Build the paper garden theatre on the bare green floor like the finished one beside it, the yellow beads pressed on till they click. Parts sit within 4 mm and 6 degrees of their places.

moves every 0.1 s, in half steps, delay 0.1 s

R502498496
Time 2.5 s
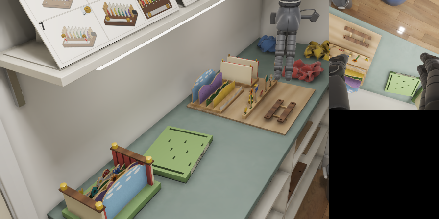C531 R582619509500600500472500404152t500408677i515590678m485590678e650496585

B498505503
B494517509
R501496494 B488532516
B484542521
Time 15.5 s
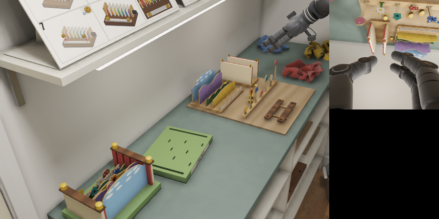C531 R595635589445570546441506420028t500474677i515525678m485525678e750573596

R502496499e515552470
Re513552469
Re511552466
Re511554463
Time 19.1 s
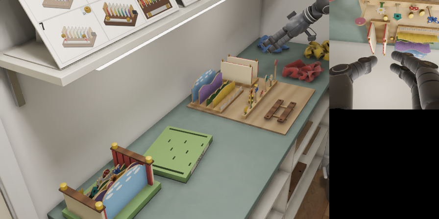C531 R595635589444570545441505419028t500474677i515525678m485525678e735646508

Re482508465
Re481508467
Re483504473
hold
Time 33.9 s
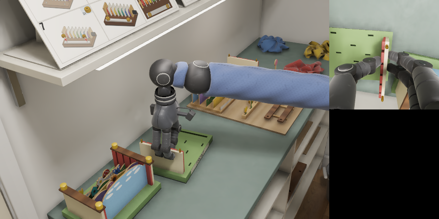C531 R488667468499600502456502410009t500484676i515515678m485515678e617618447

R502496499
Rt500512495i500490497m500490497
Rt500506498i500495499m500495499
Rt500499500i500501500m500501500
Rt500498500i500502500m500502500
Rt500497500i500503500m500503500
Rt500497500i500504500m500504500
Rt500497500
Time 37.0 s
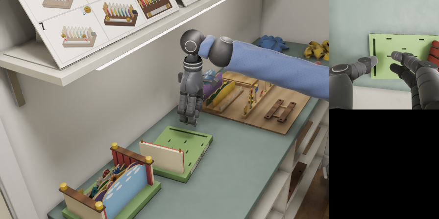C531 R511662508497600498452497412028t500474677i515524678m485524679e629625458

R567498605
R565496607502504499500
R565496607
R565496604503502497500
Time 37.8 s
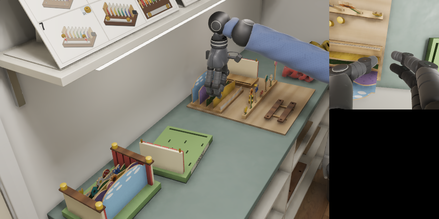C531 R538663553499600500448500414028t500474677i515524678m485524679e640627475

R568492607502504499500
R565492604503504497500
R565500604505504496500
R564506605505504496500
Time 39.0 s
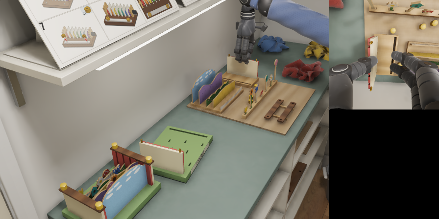C531 R578658619500600500443500418028t500474677i515524678m485524679e650613512

R521498527500500500500
R511510514
R507512502
hold
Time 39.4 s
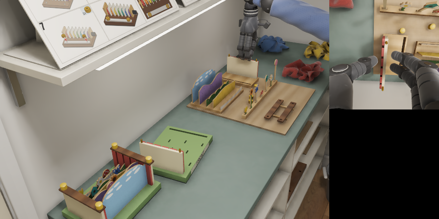C531 R580659623500600500443500418028t500474677i515524678m485524679e651611514

hold
hold
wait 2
R500496497
hold
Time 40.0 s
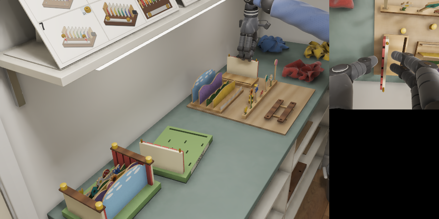C531 R581660623500600500443500418028t500474677i515524678m485524679e651611514

hold
hold
R502508496
R502522496498500501500
R502530496
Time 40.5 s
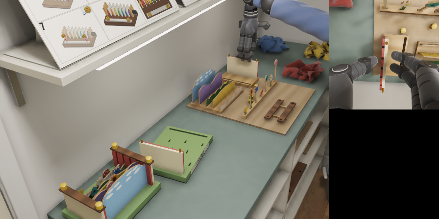C531 R580662622500600499443500418028t500474677i515524678m485524679e652611514

R503526497
R503516497
hold
hold
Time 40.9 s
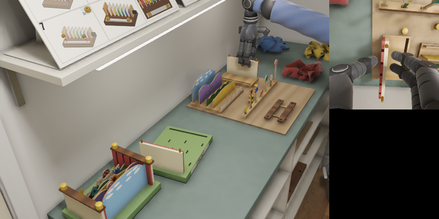C531 R580666622500600499443499418028t500474677i515524678m485524679e652612514

Rt500504500i500495500m500495500
Rt500505500i500494500m500494500
Rt500505500m500494500
Rt500505500i500494499m500494499
Rt500505500i500494499m500494499
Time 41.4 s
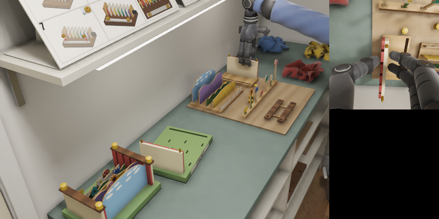C531 R580666622500600499443499418017t500479677i515519678m485519679e652612514

Rt500505500i500494500m500494500
Rt500502500i500495500m500495500
Rt500503499i500499499m500498499
Rt500509496i500495497m500495497
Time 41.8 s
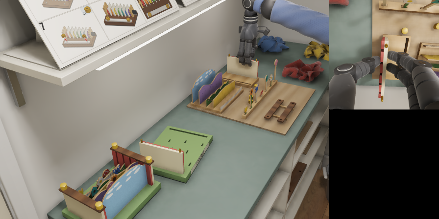C531 R580666622500600499443499418011t500481677i515515679m485515679e652612514

Rt500515494i500492496m500491496
Rt500515494i500490496m500490496
Ri500489496m500489496
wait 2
R502482496
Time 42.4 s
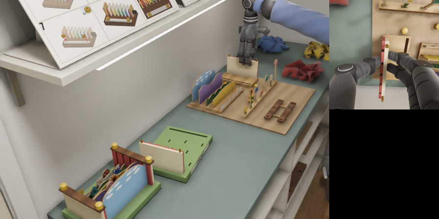C531 R580666622500600499443499418009t500484676i515515678m485515678e652612514

R502468496
R501460494501504502500
R503462488504508505500
R502468473508518509500
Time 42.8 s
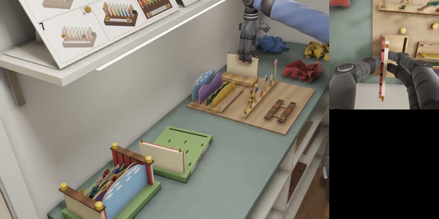C531 R580662622499600500442499419009t500484676i515515678m485515678e651612513

R501476456511530517500
R495482433513544523500
R491484415514554527500
R481478400511562527500
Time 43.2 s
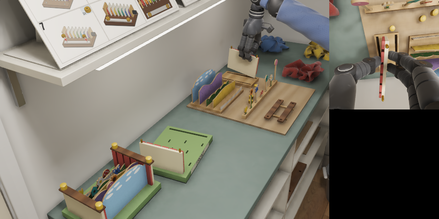C531 R579657611487599510423496436009t500484676i515515678m485515678e656627494

R472470392506568523500
R458468387502570519500
R448470388498570514500
R439476390496568514500e547510516
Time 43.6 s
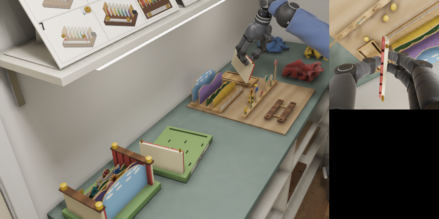C531 R571651589480595523404485479009t500484676i515515678m485515678e667636483

R434484389494570515500e535498531
R429492390494568518500e520488541
R428494394494568518500e502480547
R423498395494568518500
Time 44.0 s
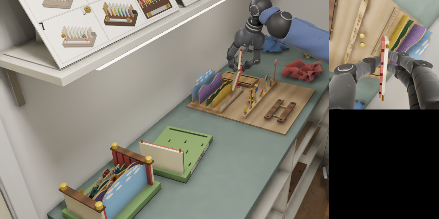C531 R559649569482594529406475522008t500484676i515515678m485515678e674636489

R419496399495568519500
R415494404498568522500
R412492409497570525500
R407500416495568522500
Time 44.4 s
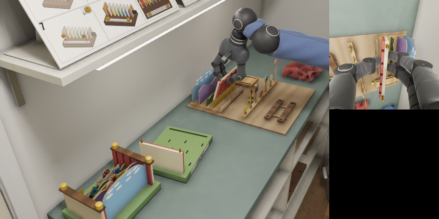C531 R540650546485592537437463568008t500484676i515515678m485515678e666626504

R401508421494566518500
R398522428493564511500e375460462
R400532436488560504500e374474427
R408526443479560506500e378480403
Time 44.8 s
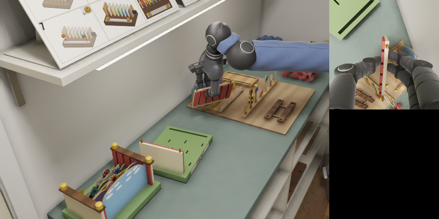C531 R522653532492592539475460588008t500484676i515515678m485515678e649618503

R418510453472562513500e386478399
R438492465465558518500
R457484475464552519500
R473484486470542517500
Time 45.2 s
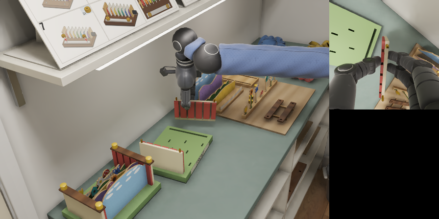C531 R504657522500597523518478596008t500484676i515515678m485515678e627613486

R482488491477532513500
R489502493485522510500
R496514495491512505500
Rm500488495
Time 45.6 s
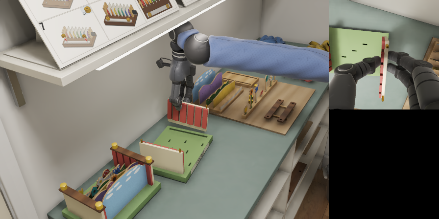C531 R499656519494600505543498590008t500484676i515515678m485515678e620612475

R502500499
hold
hold
hold
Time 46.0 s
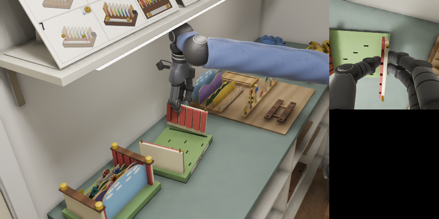C531 R499658519493600504545500589008t500484676i515515678m485515678e619612474

hold
R504494499
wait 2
R504494499
hold
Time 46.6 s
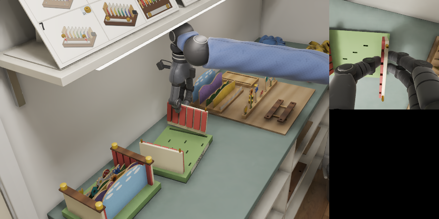C531 R499658519493600504545500590008t500484676i515515678m485515678e619612474

hold
R502496499
R500500497
R502502496500500497500
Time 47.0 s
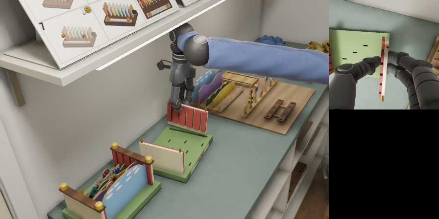C531 R499659519493600504545500590008t500484676i515515678m485515678e619612474

R502504496
R503502497500500497500
R503504497
R504502499
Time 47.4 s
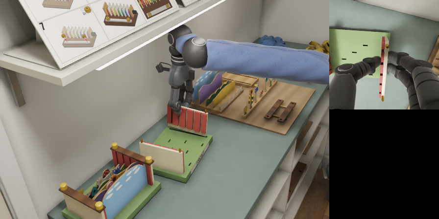C531 R499661518495600504544499590008t500484676i515515678m485515678e618612474

R504504499
R506504498
R509502495
R509502495
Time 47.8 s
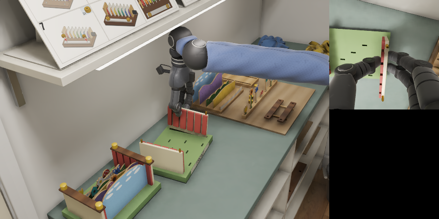C531 R499662518495600504544499590008t500484676i515515678m485515678e619612473

R503502497499500496500
R497502500498500494500
R495502504497502493500
R497506503497500493500
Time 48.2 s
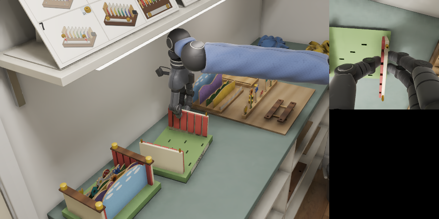C531 R499664518498600503545498590008t500484676i515515678m485515678e617611473

R497504503
R499504498497500497500
R500504500
R500502500
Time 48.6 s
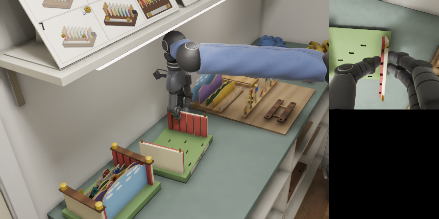C531 R498666519502600501545499589008t500484676i515515678m485515678e614608473

R502500499
hold
R504496499
hold
Rt500512495i500490497
